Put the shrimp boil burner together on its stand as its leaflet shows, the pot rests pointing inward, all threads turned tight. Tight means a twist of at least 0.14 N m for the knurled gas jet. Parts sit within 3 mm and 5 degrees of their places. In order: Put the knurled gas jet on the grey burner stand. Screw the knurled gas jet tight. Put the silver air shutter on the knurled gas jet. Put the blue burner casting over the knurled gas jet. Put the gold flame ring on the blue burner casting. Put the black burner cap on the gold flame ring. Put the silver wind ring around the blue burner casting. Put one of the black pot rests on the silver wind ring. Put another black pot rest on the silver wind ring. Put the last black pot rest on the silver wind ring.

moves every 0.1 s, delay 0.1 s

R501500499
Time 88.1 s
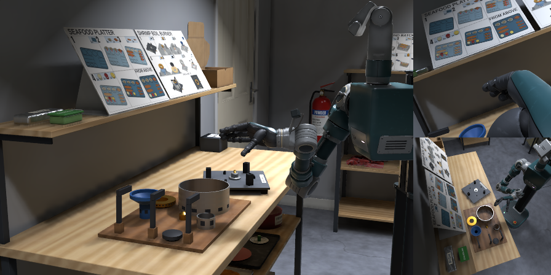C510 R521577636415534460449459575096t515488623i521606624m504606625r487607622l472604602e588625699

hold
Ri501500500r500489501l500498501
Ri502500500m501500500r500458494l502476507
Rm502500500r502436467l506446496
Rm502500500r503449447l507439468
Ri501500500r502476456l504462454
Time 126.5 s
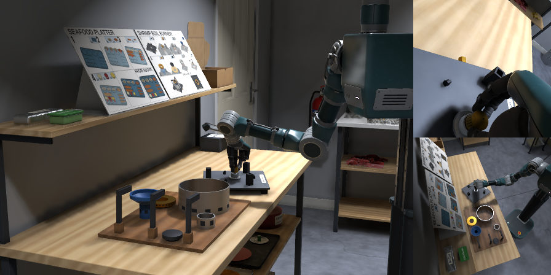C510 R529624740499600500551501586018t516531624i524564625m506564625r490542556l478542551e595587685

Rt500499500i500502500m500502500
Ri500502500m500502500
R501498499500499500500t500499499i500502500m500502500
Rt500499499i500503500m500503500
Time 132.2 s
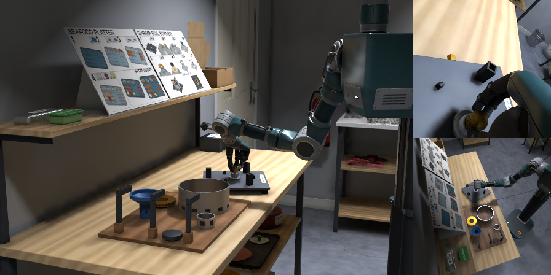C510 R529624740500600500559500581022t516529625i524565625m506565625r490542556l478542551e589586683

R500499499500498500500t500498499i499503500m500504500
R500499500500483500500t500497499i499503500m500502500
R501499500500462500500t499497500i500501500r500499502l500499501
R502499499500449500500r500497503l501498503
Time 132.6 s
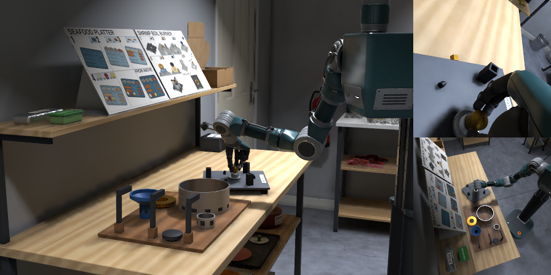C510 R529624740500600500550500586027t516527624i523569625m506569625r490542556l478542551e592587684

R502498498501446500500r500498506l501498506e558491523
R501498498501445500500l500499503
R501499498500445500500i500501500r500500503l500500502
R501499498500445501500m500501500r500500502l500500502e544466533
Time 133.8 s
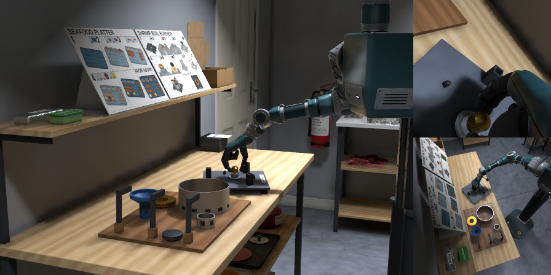C510 R530624740501600500400501494030t516525625i524570625m506570625r490540566l478540559e628553718

R500499500500455501500
R500499500500453501500
R501499500501453500500
R501498500501464500500
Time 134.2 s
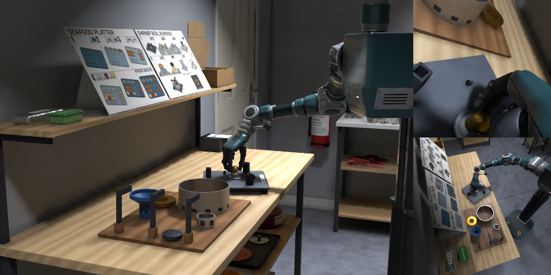C510 R530624741500600500425500434030t516525625i524570625m506570625r490540566l479539560e613554720

R501498500500482500500
hold
hold
hold
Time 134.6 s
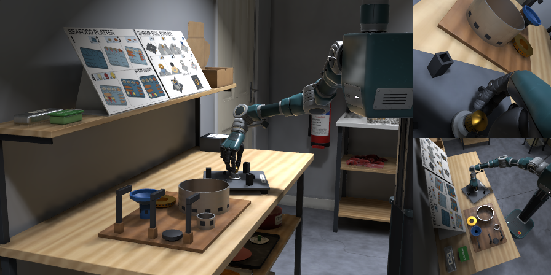C510 R529624741500600500451499413030t516525625i524570625m506570625r490540566l479539560e602553720

hold
Rt499503500i500497500m500498500
R502499498t499505500i500495500m500492500
Rt500505500i500495500m500493500
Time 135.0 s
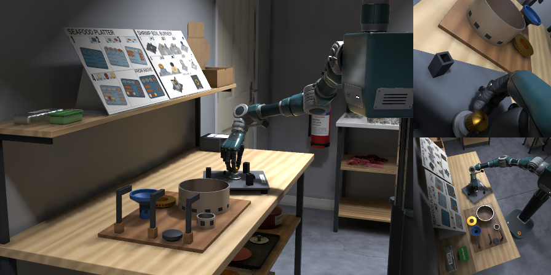C510 R529624741500600500450500413028t515526625i524568625m506569625r490540566l479539560e602553720

Rt500505500i500495500
Rt500500499i500494500m500501500
R502499499500503500500t501508498i499497499m500495498r500500499l500500499
R502499498500519500500t501515496i499494498m500492497r500500497l500500497
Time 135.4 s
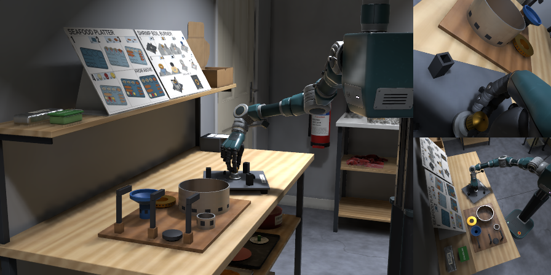C510 R530624741500600500450500413022t515528625i524564626m506566626r490540566l479539560e602553720

R501499498500537500500t502516496m500491497l501500497
R502499497500545500500t502516495i499493498r500500497
R501499497500547500500t503518494i498492497m499490496r500500497l501501497
R501499497500546500500t503520493i498491497m499488495
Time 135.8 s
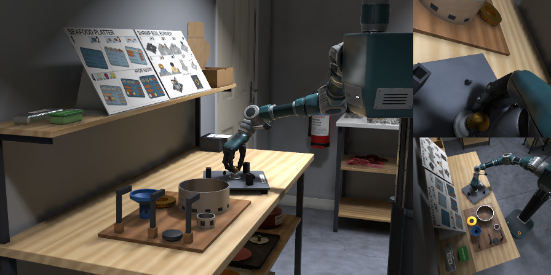C510 R530624741501600500413501451019t514530624i524563625m507565626r490540563l479539557e616553720

R501499497500543500500t504521493r500500497e527497496
R501499496500540501500r500500497l500500498e521516486
R501498497500539501500l500500498e515532477
R501498497500540500500
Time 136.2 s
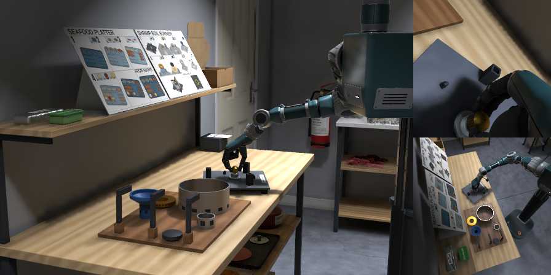C510 R530624741500600500401500512018t514531624i524563625m506565625r490540559l479540554e629554717

R501498498500541500500i499490497m500487495r500501498l500501498
R500498498500546500500
R500498498500552500500
R500498498500555500500t503519494r499501499l500501499
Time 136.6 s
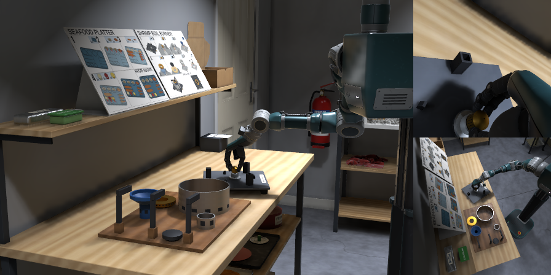C510 R529624740500600499429500570018t515531624i525564625m506565626r491540557l479541551e629571704

R501498499500555499500
R501498499500555499500
R501499499500555499500i497489496r500502500
R501499499500555499500t501517495i497490497m499489496
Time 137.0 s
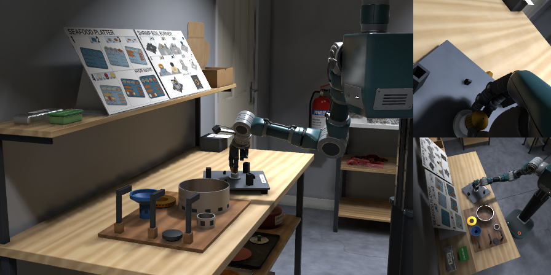C510 R529624740499600500502500600018t516531624i525564625m507564625r490541556l478542551e611586689

R501498499499553499500t501514496i498492498m499492497r500501500e439498486
R501498498499534499500t500506498i500497499m500497499r500499500
R501498498500512499500t500501500i501501500m501501500
R502498498t500499500i501502500m501502500
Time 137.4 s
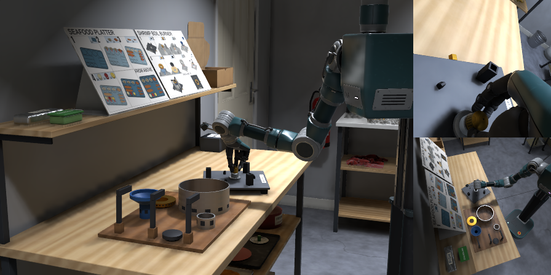C510 R529624740500600500559500581020t516529625i525564625m506564625r490542556l478542551e589587682

Rt500499500i500502500m500502500
R501499499500499500500t500499500i500502500m500503500
R500500499500496500500t500496500i500504500m500504500r500499501l500500501
R500499499500479500500t499496500i499504500m500503500r500498503l501498503
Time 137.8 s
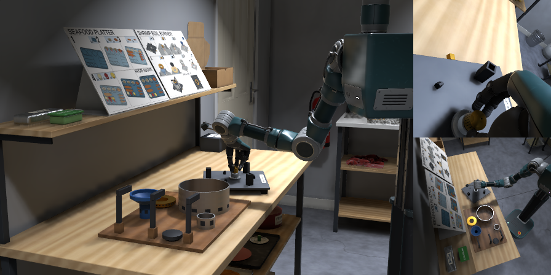C510 R529624740500600500558500581025t516527625i525567626m507567626r490541556l478542551e589587682

R501499499500459500500t499497500i499502500r500499506l501498505
R503498499501448500500l500499503e558497519
R502498499501445501500r500500503l500499502
R501499498500445501500r500500502l500500503
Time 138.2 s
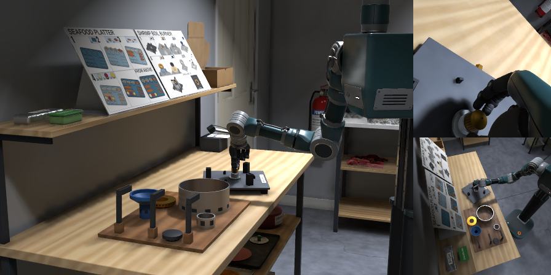C510 R529624740501600500502500600030t515524625i524569626m507569626r490540562l478540555e605587686

R500499498500445500500r500500502e550473531
R500498498500445500500r500500502l500500503
R500498499500446501500r500500502
R501499499500450502500r500500502
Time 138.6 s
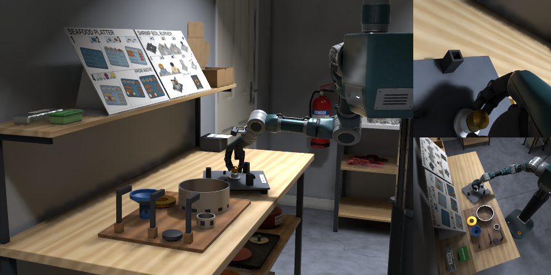C510 R530624740502600500428501570031t515524625i524569625m507570626r490540564l478539558e625576699

R501498498500455502500l501500501
R500498499500458501500
R500499500500461500500e488470523
R500499501500463500500
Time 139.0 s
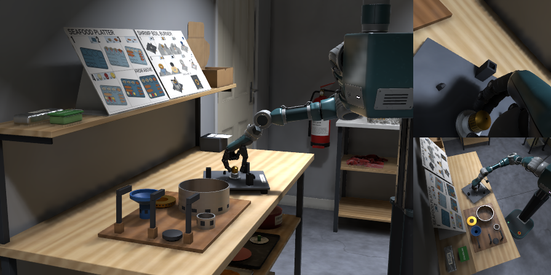C510 R530624740501600501401501511031t515524625i524569625m507570626r490540566l479539559e630557715

R500498500499461501500
R500497500500457501500
R500498500500454501500
R500499500500453500500
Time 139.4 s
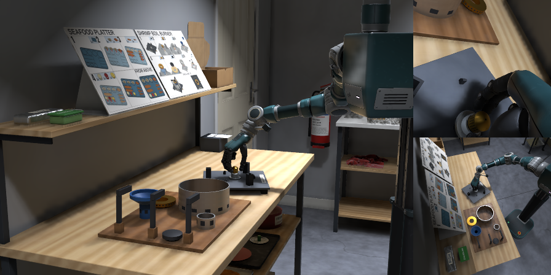C510 R530624741500600500412501452031t515524625i524569625m507570626r490540566l479539559e621554719

R500499500500454500500
R501498500500468500500
R502498500501487500500
R503499499
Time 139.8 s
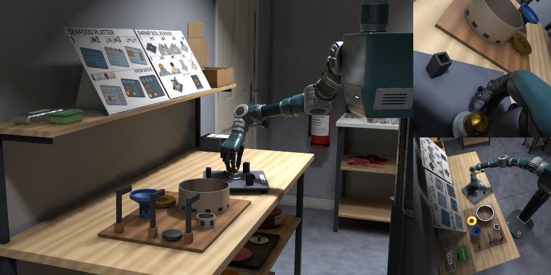C510 R529624741500600499450499413031t515524625i524569625m507570626r490540566l479539559e603553719

hold
hold
hold
Rt500506500i500495500m500495500
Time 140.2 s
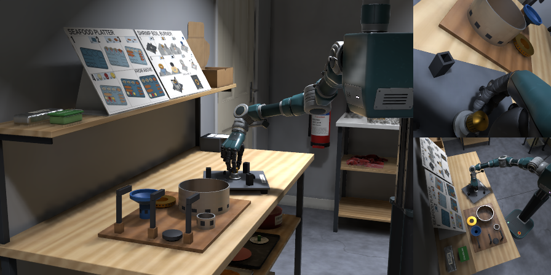C510 R530624741500600500450500413031t515524625i524569625m507570626r490540566l479539559e603553720

R502499498500499500500t500507500m500494500
Ri500494500m500494500
Rt500506500i499494500m500499500
Rt500508498i499496499m499496498r500500499
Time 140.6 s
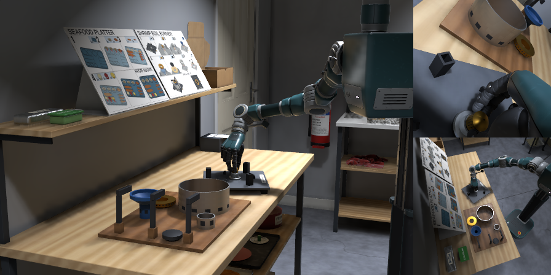C510 R530624741500600500451500413021t515528625i524564626m507565626r490540566l479539559e602553719

R501500499500504500500t501516494i498494497m499492496r500500497l500500498
R501500499500520500500
R501499498500537500500t501515495i499494498r500500497l501500497
R501498497500545501500r500500497
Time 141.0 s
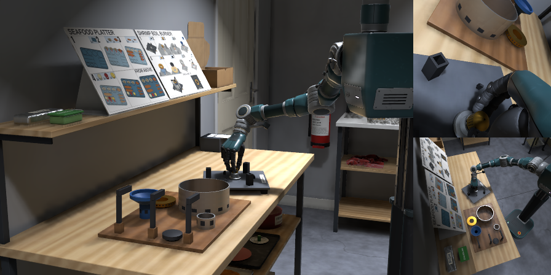C510 R530625741501600500435501424019t515530624i523564625m506565625r490540563l479539558e606554720

R501498497500546501500r500500497l501500498
R501498497500545500500t502517495i499492498m500491497r500500497l500500498
R500499497499542500500t503519494m500489497r500500497l500500498e525498496
R500499497500539501500t503520493i498491497m500488496l500500498e520516486
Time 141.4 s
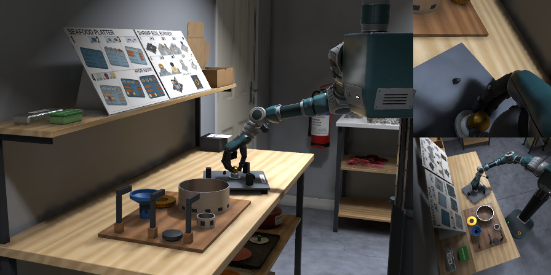C510 R530625741501600500402501482018t514531624i524563625m506565625r490540560l479539555e624553719

R501498497500539501500r500501498l500501498e514531477
R500498498500540500500l500501498e507537473
R500498498500541500500
R501498498500545500500i499491497r499501499l500501499
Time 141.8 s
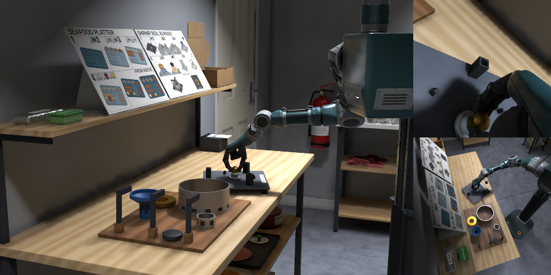C510 R530625740500600499408500540018t514531624i523563625m506565626r491540558l479540552e631563710

R501498499500551499500
R501498499500554499500
R501498499500555499500t501518494i498490497m499488495r500501499l500501499
R501498499500555499500
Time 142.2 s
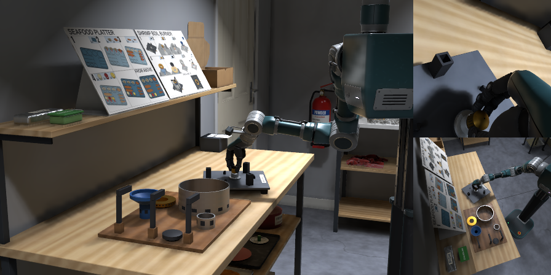C510 R529625740499600499460500592018t516531624i524564625m506565626r490541557l478541552e622581695

R501498499500555499500
R501498499500555499500r500501499e437505481
R502499499499554499500t500516495i498491497m500491496
R502498499499536499500t500507498i499497499m500496499
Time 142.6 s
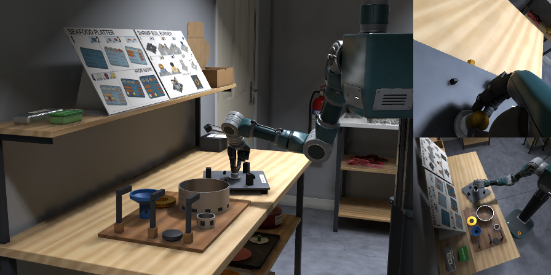C510 R529625740499600500540500592018t516531624i524563625m506564625r490542556l478542551e599588683

R502498498500514499500t500501500i500501500m500501500r500499500
Rt500499500i500502500m500502500
Rt500499500i500502500m500502500
R501499499500498500500t499499499i500502500m500503500
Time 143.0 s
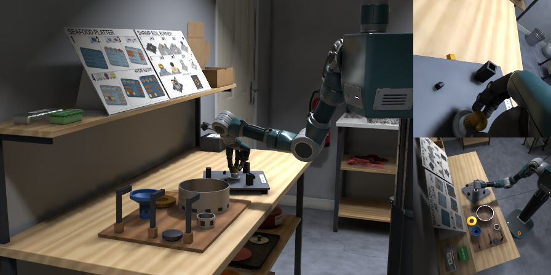C510 R529624740500600500560500580023t517528625i524566625m506566625r490542556l478542551e588587681

R500500499500497500500t499498499i500503500m500503500
R500499499500481500500
R501499499500460500500e544502514
R502499499501448500500t499499500r500500503l500498504
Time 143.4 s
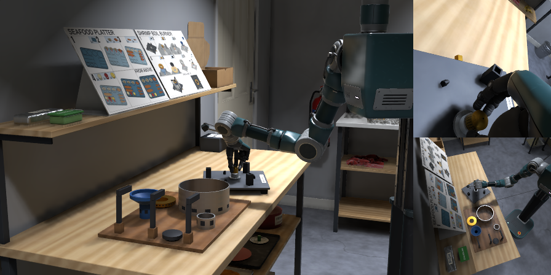C510 R529624740500600500542500591028t517526624i524569625m506569625r490541556l478542551e591588681

R502499498501445500500t499499501r500499503l500499503
R501498498500445500500r500499507l501498506
R500498498500445500500l500500503e551474532
R500499498500445501500r500500503l500500503
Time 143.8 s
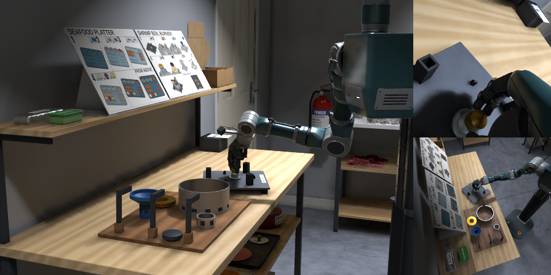C510 R530625740501600500464501593029t516525625i524569625m506569625r490540561l478540556e615585690

R500499498500445501500r500500502l500500502
R500498498500449501500r500500502
R500498498500454501500
R501499499499458501500r500500502l500500501
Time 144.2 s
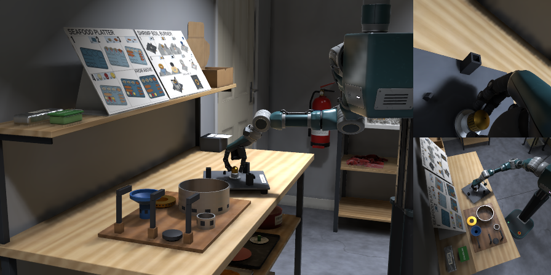C510 R530625740501600500409501541029t516525625i524569625m506569625r490540564l478540558e630568707

R501499500499460501500m501500500e490471523
R500499500500461501500l501499501
R500499500500460501500
R500498500500457501500
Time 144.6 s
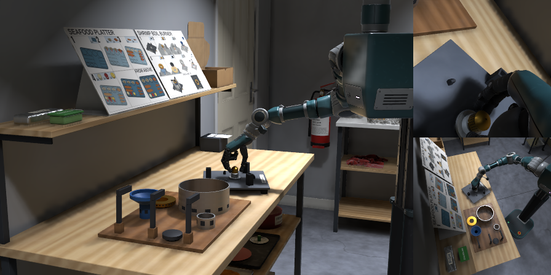C510 R530625740501600500402501483029t516525625i524569625m507569625r490540566l479539559e627555717

R500498500500454501500
R500499500500452500500
R500499501501453500500
R501497501501469500500
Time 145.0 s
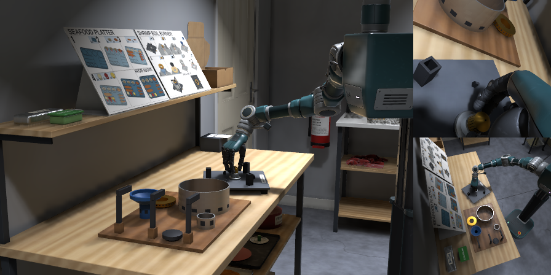C510 R530625741500600500435500424029t516525625i524569625m507569625r490540566l479539559e611555719

R502498499500488500500
hold
hold
hold
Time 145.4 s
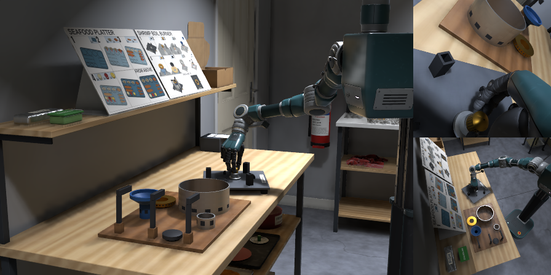C510 R530624741499600500451499413029t516525625i524569625m507569625r490540566l479539559e602554719

R501499499
Rt499506500i500495500m500495500
hold
Rt499506500i500495500m500495500
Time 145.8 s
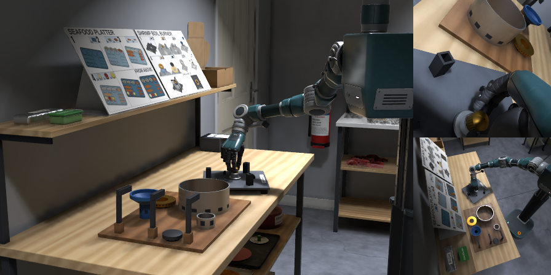C510 R530624741500600500451500413024t515527625i524567625m507567625r490540566l479539559e602554719

Rt500501500i500495500m500499500
R501499499t500505499i499498500m499497499
Rt501513496i499495498m499494497r500500498l500500498
R501499499500508500500t502520493i498492497m499490496r500500497
R501499498500525500500t501516495i499493498m500492497l501500497
